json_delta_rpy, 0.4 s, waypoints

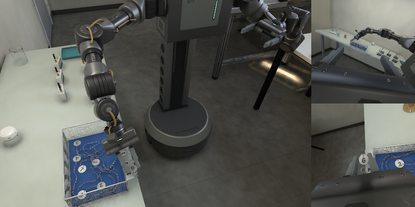R 721 -505 878, 62 20 -76, 15 -98 -14, 29. L 425 104 1106, 26 -96 -7, -96 -27 10, 110. Camera 1110 -549 1534, -69 22 -69, 30 95 0

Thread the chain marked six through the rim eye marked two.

{"right": {"position": {"x": 0.2, "y": 0.0, "z": -0.3}, "grip": 0.23}}
